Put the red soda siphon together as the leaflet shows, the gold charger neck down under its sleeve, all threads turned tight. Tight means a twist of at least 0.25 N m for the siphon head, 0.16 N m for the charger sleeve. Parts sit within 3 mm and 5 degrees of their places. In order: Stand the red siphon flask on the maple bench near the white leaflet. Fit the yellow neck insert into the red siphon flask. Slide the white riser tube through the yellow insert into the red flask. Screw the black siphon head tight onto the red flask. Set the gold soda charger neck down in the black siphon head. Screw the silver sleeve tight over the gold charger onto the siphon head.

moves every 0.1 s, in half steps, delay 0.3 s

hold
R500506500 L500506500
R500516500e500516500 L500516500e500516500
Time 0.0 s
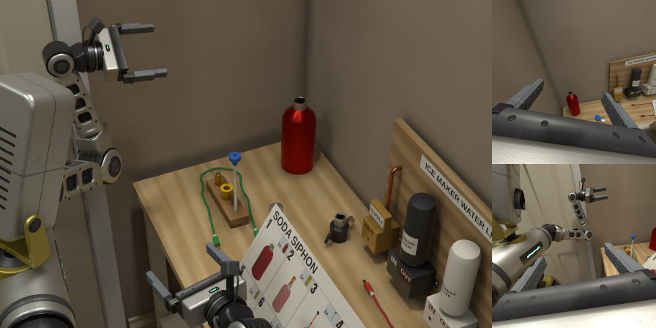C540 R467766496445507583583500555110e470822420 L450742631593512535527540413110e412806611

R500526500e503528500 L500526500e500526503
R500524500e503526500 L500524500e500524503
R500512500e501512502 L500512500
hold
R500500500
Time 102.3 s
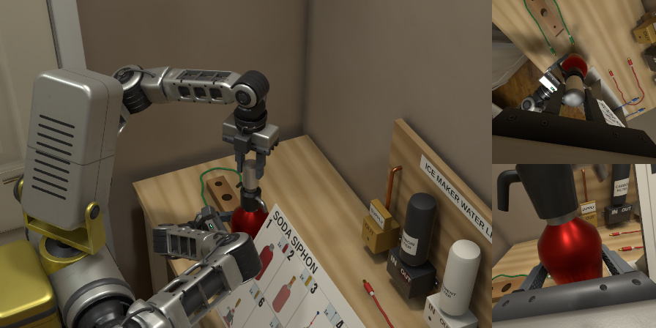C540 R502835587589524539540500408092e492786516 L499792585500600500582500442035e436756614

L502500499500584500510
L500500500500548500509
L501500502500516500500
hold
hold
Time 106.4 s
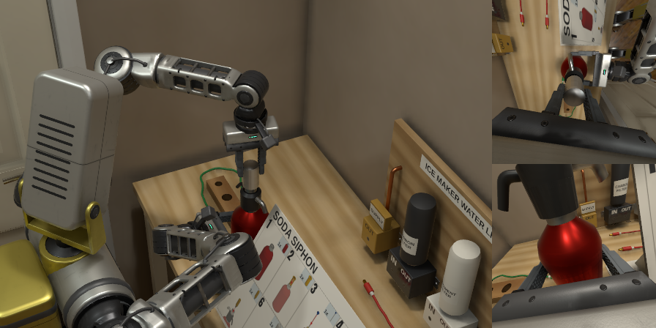C540 R502835587589524539540500408092e492786516 L500792586500600500401500486035e431740608

L500500500500616500500
L500500500500616500500
L498500501500616500500e504516507
L498500501500616500500
L498500501500616500500
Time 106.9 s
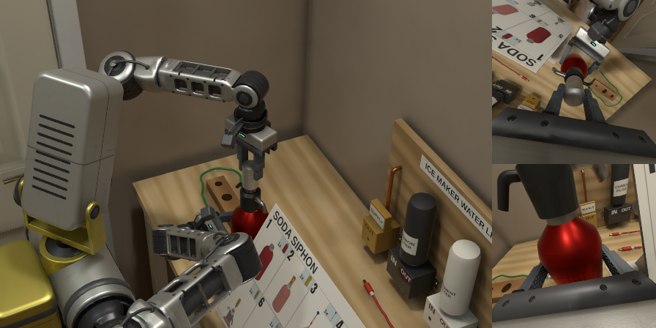C540 R502835587589523539540500408092e492787516 L500792586500600500439500579035e432745611

L498500501500616500500e505512504
L498500501500616500500
L498500501502616499500
L500500500502616499500e506512503
L501500502500616500500
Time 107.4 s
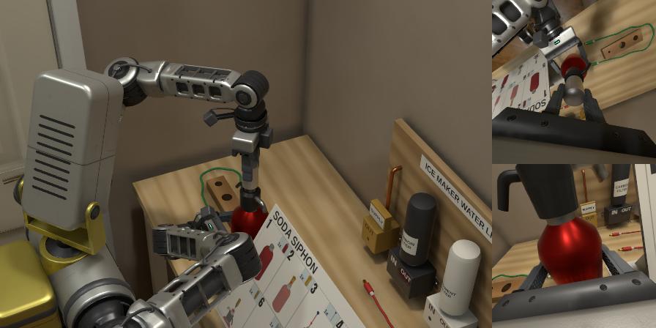C540 R502835587589524539540499408092e492786516 L500792586500600500542500591035e434750612

L501500502502616499500
L499500503502616499500e504510503
L499500503502616499500
L501500502502616499500
L501500502502616499500e503508501
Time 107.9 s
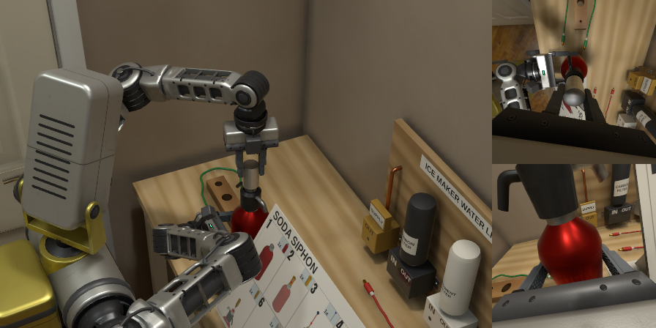C540 R502835587589524539540499408092e492786516 L500792585500600500600500504035e435755614

L501500502502612499500
L501500502502602499500
L501500502502590499500
L500500500500572500500e500502500
L498500501500552500500
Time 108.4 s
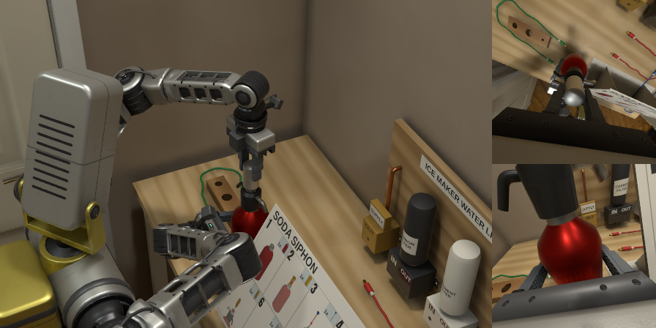C540 R503835587589524538539500408092e492786516 L499792586500600500551500414035e436758614

L498500501500532500500
hold
hold
L498500501501510502500
L498500501501516502500
